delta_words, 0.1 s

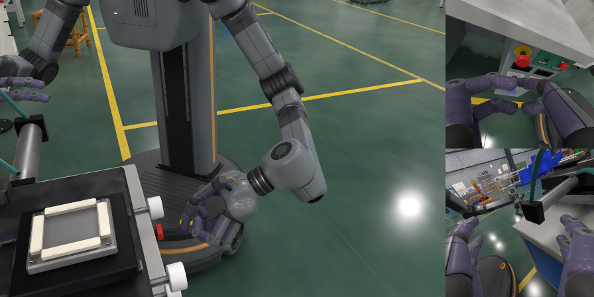R -466 375 773, 94 20 -27, -32 29 -90, 151, tips 22 -87 176, 22 87 176, -22 87 176, -22 -87 176. L -84 575 626, -81 58 -7, -32 -35 88, 0, tips 0 0 176, 22 -13 130, -22 -13 130, -22 14 130. Camera 1170, -1 52 86, 100 1 0

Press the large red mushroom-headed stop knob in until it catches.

R right 0 L left 2 tipaway 0t500501499i500499500m500500500r500500500
